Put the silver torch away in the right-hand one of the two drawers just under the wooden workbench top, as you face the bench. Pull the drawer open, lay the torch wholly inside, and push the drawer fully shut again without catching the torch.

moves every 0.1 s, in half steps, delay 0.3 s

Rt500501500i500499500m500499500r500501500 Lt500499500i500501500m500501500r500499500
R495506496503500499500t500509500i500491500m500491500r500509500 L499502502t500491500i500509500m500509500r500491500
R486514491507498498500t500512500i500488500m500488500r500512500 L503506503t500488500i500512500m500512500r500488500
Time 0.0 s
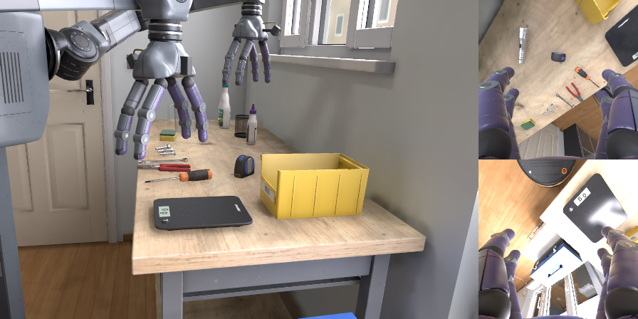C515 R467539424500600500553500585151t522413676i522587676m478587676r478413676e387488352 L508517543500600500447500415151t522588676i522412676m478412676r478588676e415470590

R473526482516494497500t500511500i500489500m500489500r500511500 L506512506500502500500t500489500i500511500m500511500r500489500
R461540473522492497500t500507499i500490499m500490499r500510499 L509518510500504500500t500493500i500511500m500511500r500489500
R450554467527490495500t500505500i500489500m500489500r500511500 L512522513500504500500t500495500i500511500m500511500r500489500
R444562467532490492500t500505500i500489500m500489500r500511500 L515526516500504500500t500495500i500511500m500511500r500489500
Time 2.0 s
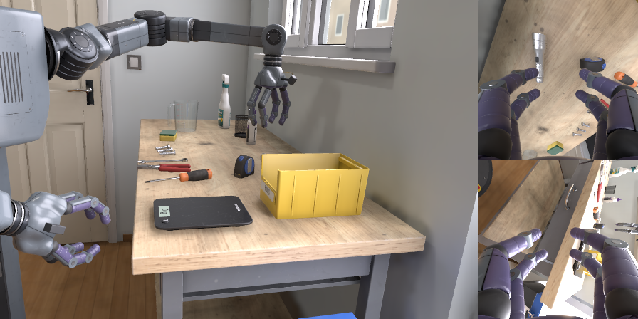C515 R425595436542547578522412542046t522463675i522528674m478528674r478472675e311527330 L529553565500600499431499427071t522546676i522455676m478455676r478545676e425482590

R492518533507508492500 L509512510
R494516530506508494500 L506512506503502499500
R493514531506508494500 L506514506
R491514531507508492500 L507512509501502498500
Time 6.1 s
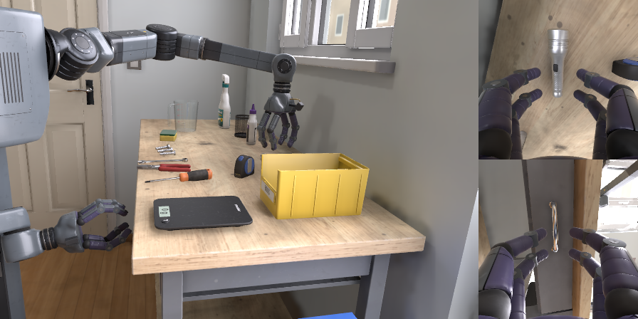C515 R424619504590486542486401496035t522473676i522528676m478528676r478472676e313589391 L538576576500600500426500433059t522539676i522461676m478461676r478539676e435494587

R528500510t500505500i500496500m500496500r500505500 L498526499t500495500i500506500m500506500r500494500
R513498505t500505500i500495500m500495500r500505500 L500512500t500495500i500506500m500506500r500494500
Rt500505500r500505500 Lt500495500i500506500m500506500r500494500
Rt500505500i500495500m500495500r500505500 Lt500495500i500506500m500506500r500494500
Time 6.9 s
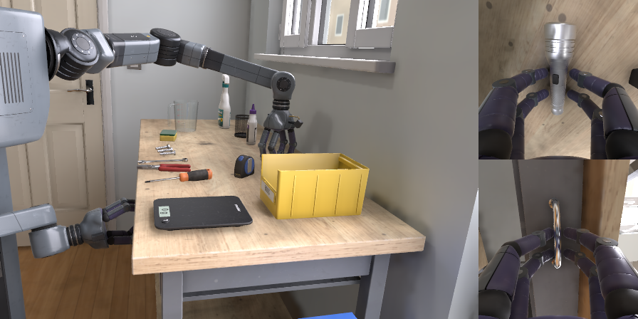C515 R437618509590486542487401497012t522486676i522517676m478517676r478484676e319591397 L539587576500600500427500432033t522526676i522475676m478475676r478525676e436497587

Rt500499499i500495500m500495500r500505500 Lt500495498i500509497m500509497r500491497
R500500500i500495500m500495500r500505500 Lt500489495i500519492m500519492r500482492
Ri500498500m500498500r500501500 Lt500484493i500527489m500527489r500474489
Rt500506498i500492496m500493496r500507496 L500498500i500525489
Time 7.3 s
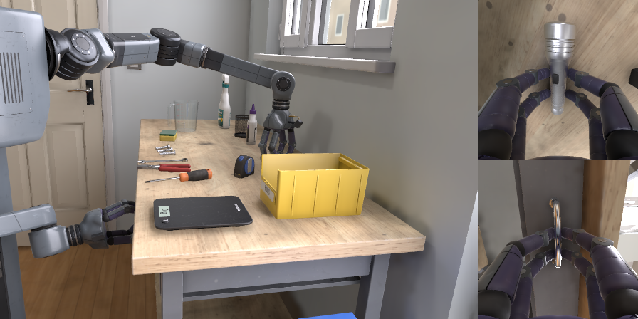C515 R437619509590486542487401497004t522488676i522511676m478511676r478490676e319591397 L539587576500600500427500432026t522522677i522477677m478476677r478523677e436497587

Rt500510496i500487493m500487493r500513493
Rt500507497i500490495m500491495r500510495 Li500524490m500525490
R496500499t500507497i500488495m500489495r500511495 L500496500
R485500495t500508497i500486494m500487494r500514494 L498484499
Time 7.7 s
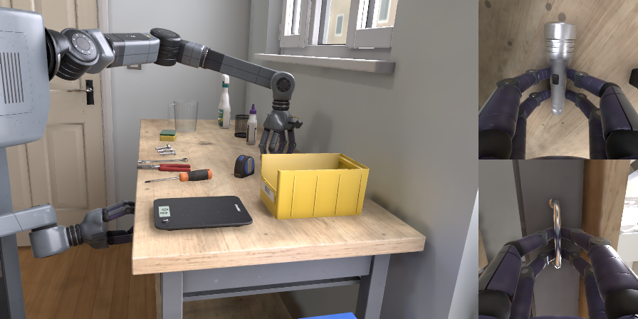C515 R437618509590486542487401497000t522489675i522509676m478508675r478493675e319591397 L539588576500600500427500432023t522521675i522479676m478478676r478521676e436497587

R471500492t500510495i500484492m500484492r500516492 L499468497
R451502489t500513494i500482490m500482491r500518491 L497444497
R429502485t500515493i500479488m500480490r500520489e468486465 L492424493
R407502480499496510500t500515492i500478487m500479489r500521488e441478456 L476410479500502500500
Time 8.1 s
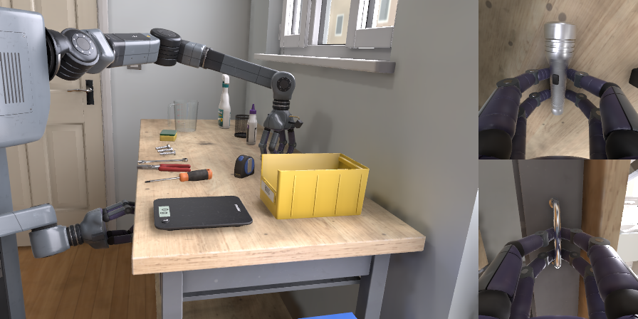C515 R436618508590486542487401497000t522489676i522508676m478508675r478494675e318591397 L539586576500600500427500432023t522521675i522479676m478478676r478521676e436496587

R402502478494496521500t500515493i500477488m500478489r500522489e415472459 L458412462502506501500
R414504480494496530500e412468467 L443436446504508501500
R427504485494496534500e423466471 L432462435504508501500
R433502487494496534500e434464472 L427484430501510503500
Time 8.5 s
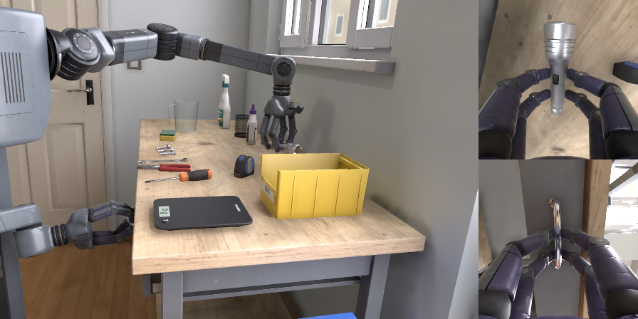C515 R422619505590492542492400498000t522492674i522507675m478507674r478494674e306587390 L536570573500600500426500433023t522521675i522479676m478478676r478521676e431488588

R438498489493496531500t500513494m500477489r500523489e451468472 L426496429501510504500
R436500490494494534500r500523488 L424500426503510503500
R434500489494494536500i500478488 L422498426503510503500
R434502489494494536500t500513493m500477488 L421498425503510503500e475486504
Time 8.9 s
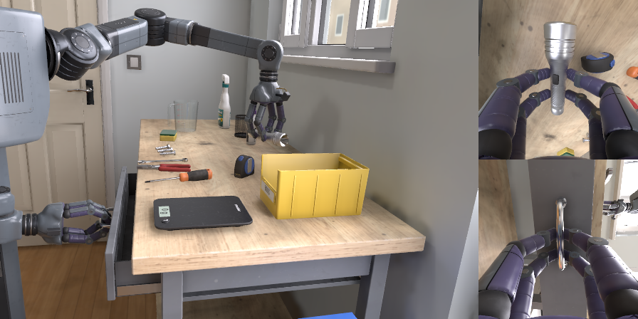C515 R409620502589513543514401502000t522493674i522506675m478507675r478494675e294582385 L523563561500600503422502437023t522521675i522479676m478478676r478521676e424480590

R434502489494494536500 L422498426501510503500
R448502492494496528500t500509496 L440500442501508504500
R473500497t500509496 L471498475
L495500496
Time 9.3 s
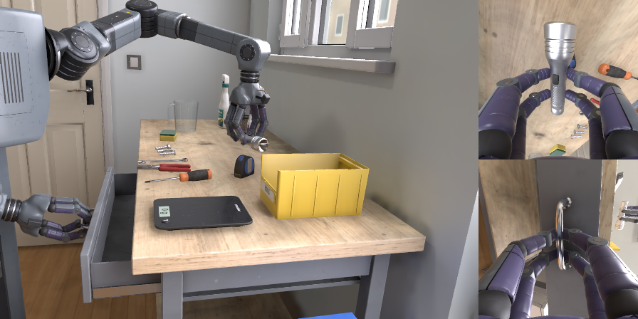C515 R394622499580541544542410508000t522498672i522503674m478507675r478494675e291576375 L505563542498600507417502444023t522521675i522479676m478478676r478521676e416474591

hold
Rt500511494
R498500499t500512494i500480489
hold
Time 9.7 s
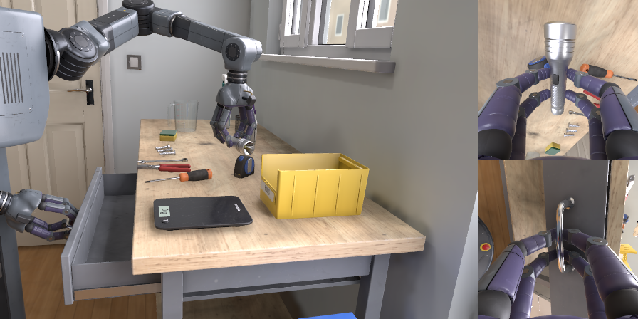C515 R389622498575549544550414510000t522496674i522503674m478507675r478494675e291575373 L499563537497600507416502446023t522521675i522479676m478478676r478521676e415473591

R494500498499500504500 L491498490
R486500497499498508500t500514493 L481500483500502500500
R474500495497498514500 L466502469502506501500
R460500492497498520500 L451504453502506501500
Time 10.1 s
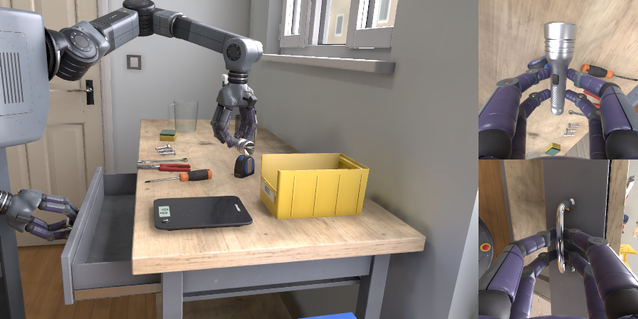C515 R389622499575549545550414511000t522493675i522506675m478507675r478494675e291575373 L499563537497600507416501446023t522521675i522479676m478478676r478521676e416474591

R453502490496496524500t500512494i500479489m500479489r500521489 L436504437504508501500
R452502491495496526500t500505497i500488494m500488494r500512494 L426504429504510501500
R462502493497496520500t500498500i500497499m500498499r500502499 L424506428501510503500
R473502497497498514500i500497499 L426508429501510503500
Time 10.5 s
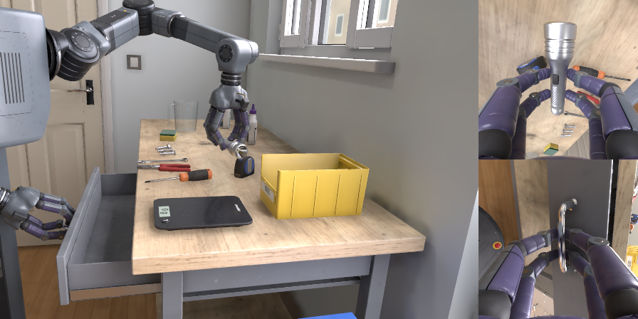C515 R383622497568559544560421513000t522494675i522507676m478507675r478494675e292574370 L491565529496600509414501449023t522521675i522479676m478478676r478521676e415472590

R485502499497498508500 L424508426503510503500
R494500500t500502499i500494497m500495498r500505498 L424506426503510503500
Rt500508496i500483492m500487493r500513493 L424506426503510503500
Rt500514493i500475486m500478488r500521487 L424506428501508503500
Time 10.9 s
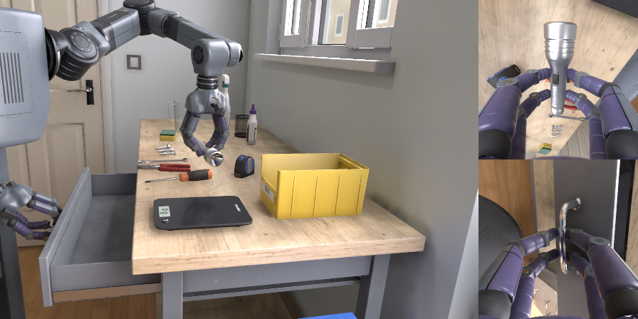C515 R376623496559568543569429516000t522491675i522509676m478509675r478493676e292573369 L476566515496599511410502456023t522521675i522479676m478478676r478521676e417473590

Rt500511495i500476488m500480489r500519489 L433506438502508501500
Rt500503498i500487494m500490495r500510495 L445504446502508501500
Rt500496502i500496499m500500499r500500499 L452506451501506503500
Rt500496501i500497499m500501500r500500499 L452506455501506503500
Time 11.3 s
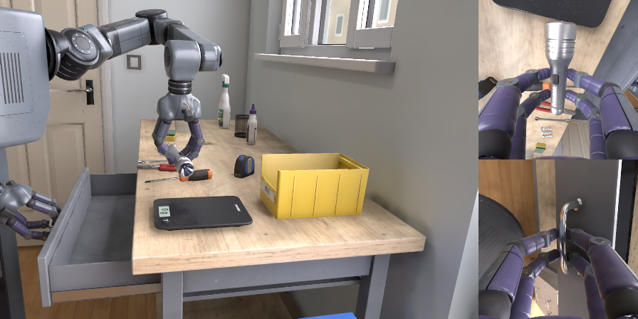C515 R376623496558569543570431517000t522495673i522509676m478507674r478494674e293573369 L458568497496599514407501463023t522521675i522479676m478478676r478521676e432487587

L452504455501506503500e553620459
Rt500503499i500491496m500494498r500506498 L453502453502506501500e552614442
Rt500510496i500482491m500486493r500514493 L446504449502506501500e553598428
Rt500514493i500475487m500480489r500520489 L437510439504508501500e562582410
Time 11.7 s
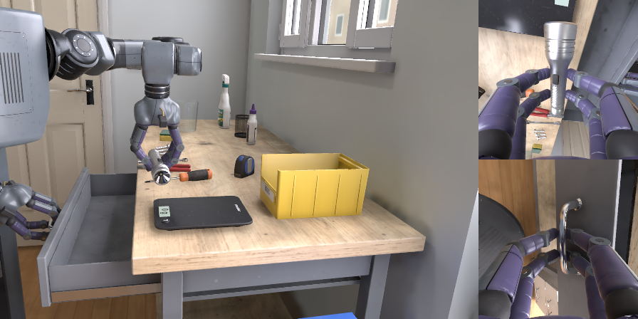C515 R376623496558569543570431517000t522492674i522510676m478509674r478492674e293573369 L449570488495599516406501467023t522521675i522479676m478478676r478521676e442504583

Rt500507496i500482491m500487493r500513493 L428516434504510501500e564566398
Rt500499500i500492497m500497499r500503499 L425526437502508501500e555542401
Rt500493503i500503501m500509503r500490503 L428540447501506503500e542522413
Rt500496502m500506502r500494502 L439550461501504503500e531506437
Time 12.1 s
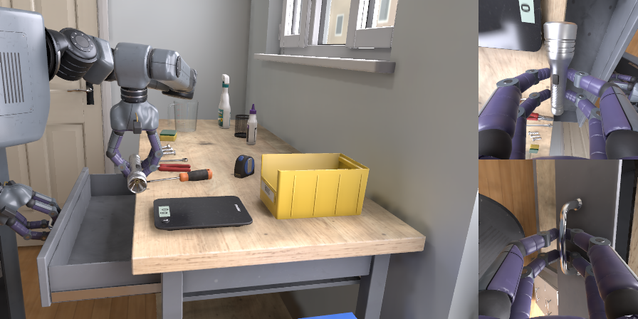C515 R376623496558569543570431517000t522495673i522509675m478508673r478494673e293573369 L437571477495598518404501472023t522521675i522479676m478478676r478521676e454526568

Rr500495502 L453550477499502502500e520496461
Rt500501501 L470538489e512490485
Rt500502500r500500501 L484524497e505488498
Rt500503500m500499500r500502500 L494510498497500501500e502490501
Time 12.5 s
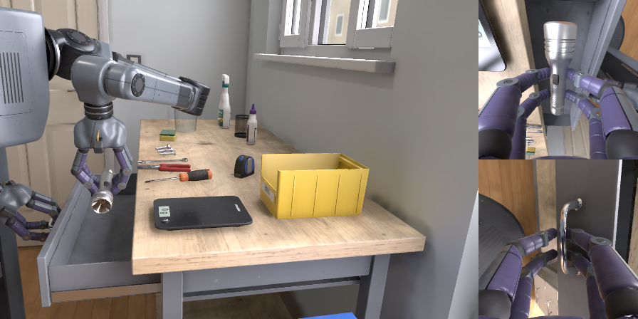C515 R375623496558569543570431517003t522490675i522512677m478513675r478488675e293573369 L421581464496598521403501477023t522521675i522479676m478478676r478521676e466533546

Rt500500499i500497499m500501500r500500499
Rt500505497i500487494m500491496r500509495
Rt500511494i500479489m500482491r500518491
Rt500514494i500476488m500479490r500520490 L499504502
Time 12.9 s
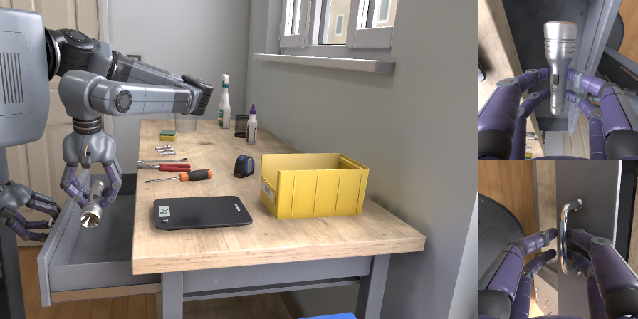C515 R375623496558569544570431517001t522491675i522512677m478514676r478487676e293573369 L418586463496598521403500477023t522521675i522479676m478478676r478521676e467531545

Rt500507496i500484492m500490495r500510495 L499516502496500499500
Rt500500499i500493497m500499500r500501500 L502536501490500499500
Rt500497501i500498499m500504502r500496502 L504558501484500497500
Rt500497501m500504501 L505578504482500496500
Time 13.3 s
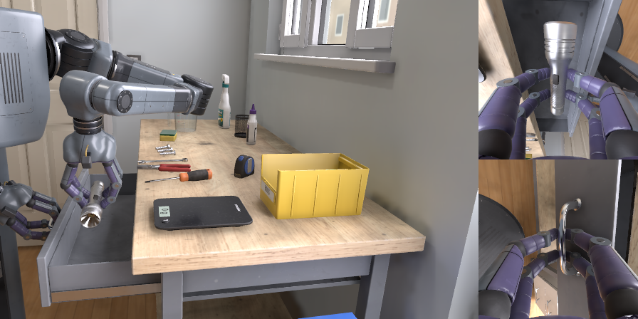C515 R376623496558569543570430517000t522495673i522509675m478508673r478494672e293573369 L418587464495598520403500477023t522521675i522479676m478478676r478521676e466531546

L504594506480500495500
Rt500504498i500491496m500495497r500505497 L503598503482500496500
Rt500511495i500482491m500485493r500515493 L501586503486500497500
Rt500514494i500477489m500481492r500519491 L501570503488500498500
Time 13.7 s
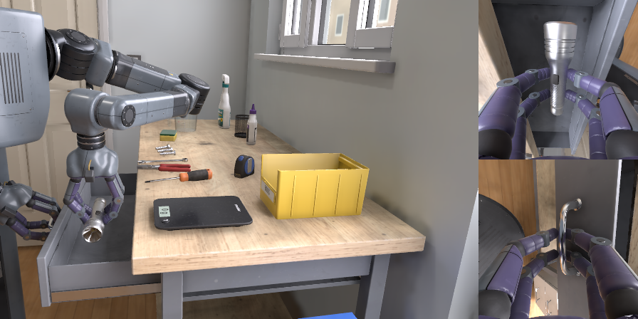C515 R376623496558569543570431517000t522492674i522510675m478511674r478491674e293573369 L419599464498599511403500477023t522521675i522479676m478478676r478521676e462532553

Rt500507497i500484493m500490496r500510496 L499552502
Rt500499500i500494497m500499500r500501500 L498538499
Rt500496501i500499499m500504501r500496501 L498530499
Rm500504501r500496501 L500524500
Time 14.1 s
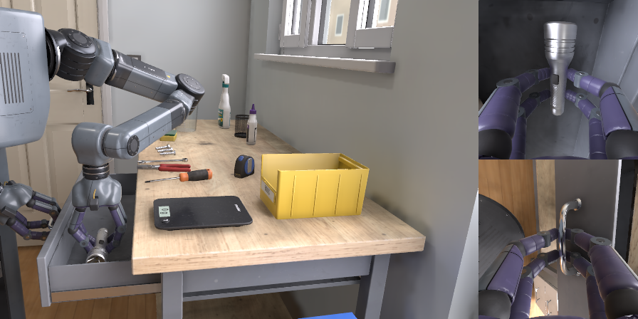C515 R376623496558569543570431517000t522495673i522509675m478508672r478494672e293573369 L419618464500600501403500477023t522521675i522479676m478478676r478521676e457533560

Rt500499500i500496498m500501500r500499500
Rt500507497i500486494m500490496r500510496
Rt500514494i500478489m500481492r500519491
Ri500477488m500483492
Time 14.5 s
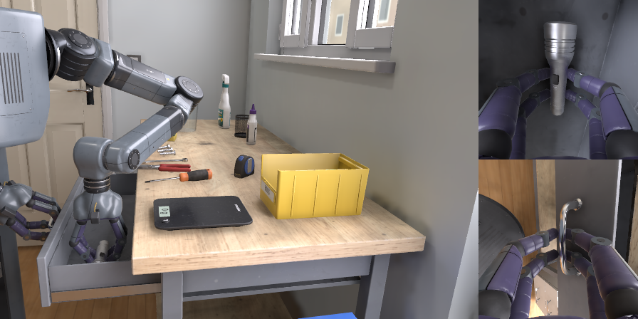C515 R376623496558569543570431517000t522492674i522510675m478511673r478491674e293573369 L419626464500600500403500477023t522521675i522479676m478478676r478521676e456536560

Rt500507497i500483492m500489495r500511495 L498502499t500486495i500520493m500521492r500479492
Rt500503498i500488494m500493497r500507497 Lt500494498i500509497m500509497r500491497
Rt500495500i500499498m500502500r500497500 Lt500501500i500499500m500499500r500501500
Rt500488502i500508501m500510503r500489503 L500502500t500502500i500498500m500498500r500502500
Rt500488503i500510502m500511503r500488503 Lt500503500i500498500m500498500r500503500
Rt500493502m500508503r500492503 Lt500504500i500497500m500497500r500503500
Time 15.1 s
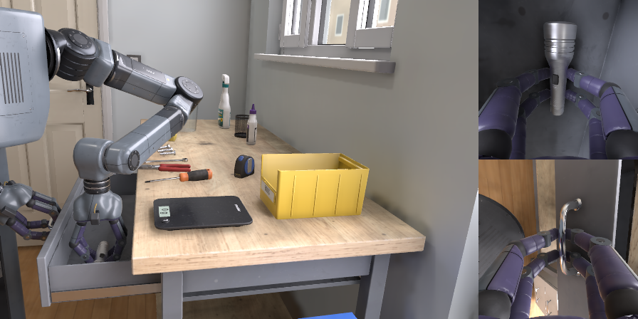C515 R376623496558569543570430517000t522494673i522509675m478508673r478493673e293573369 L419626464500600500403500477024t522522676i522478676m478477676r478522676e456536560

Ri500503501m500503501r500497501 Lt500508500i500491500m500492500r500509500
hold
R500500500t500501500i500499500m500499500r500501500
Lt500502500r500502500
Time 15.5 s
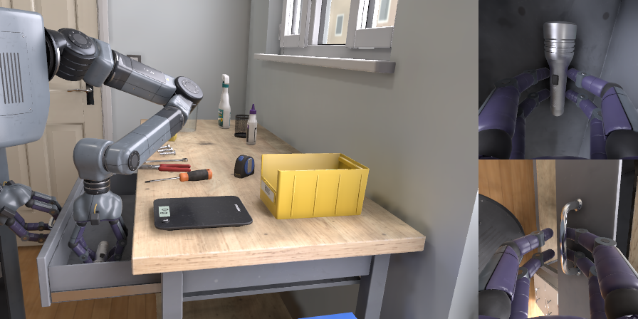C515 R375623496558569544570431517017t522482676i522518676m478518676r478482676e293573369 L419626464500600500403500477032t522526676i522475676m478474676r478525676e456536560

L500498500
Ri500499499m500499500 L500488500
Rr500501500 L500476500
Rt500501500i500499500m500499500 L500456500502500501500
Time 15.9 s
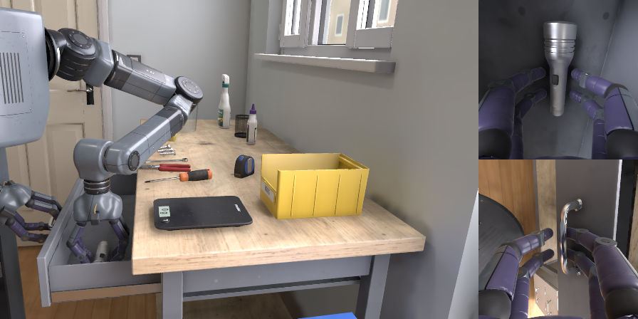C515 R375623496558569544570430517015t522483676i522518677m478518676r478482676e293573369 L419626464500600500403500477045t522532676i522468676m478468676r478532676e456536560

L501438498504500501500
L501420498508500501500
L501408498512500502500
R506500500501502496500 L499402497516500503500
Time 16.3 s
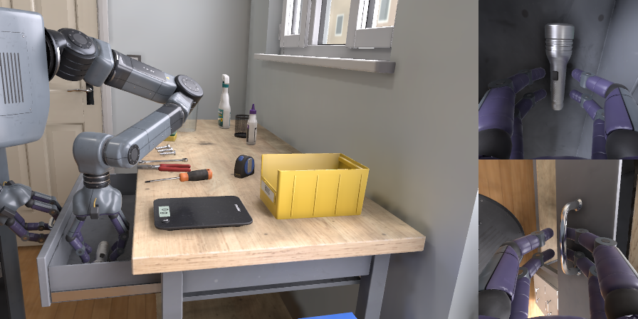C515 R375623496558569544570430517014t522483676i522517676m478517676r478483676e293573369 L419621464500600500403500477046t522533676i522467676m478468676r478532676e457534561

R514500503503502492500 L499400497518500504500e532490452
R525498507503500486500 L501406496518500504500
R540498508503500480500 L501418496516500503500
R551498512505502474500m500506502 L503440499514500503500
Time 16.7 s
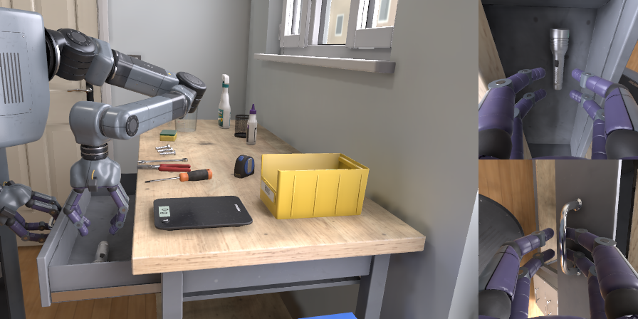C515 R376623496560567544569429516013t522484676i522516676m478515675r478484676e292573369 L419599464498600509403500477046t522533676i522467676m478468676r478532676e462530555

R559498513506504470500m500509503 L503460499510500501500e518490468
R561496513507502469500m500511504 L500478500506500502500e510488483
R561494513506502466500m500513505 Le505494493
R560496511506502466500m500515505
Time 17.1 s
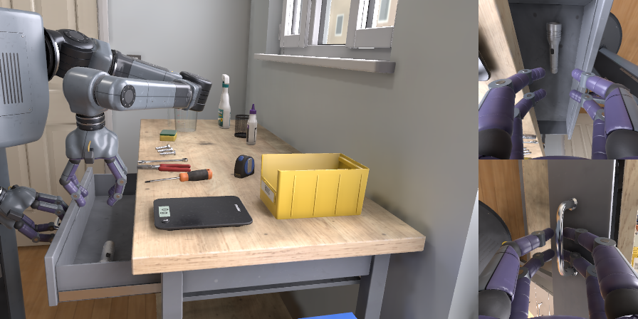C515 R383623498569558544559420513013t522484676i522516676m478508673r478484676e292574371 L419584464496598518403500477046t522533676i522467676m478468676r478532676e466529548

R559496513506502466500m500516505
R560498511505504468500m500516505
R561498513505504468500m500516505
R559498513505502468500
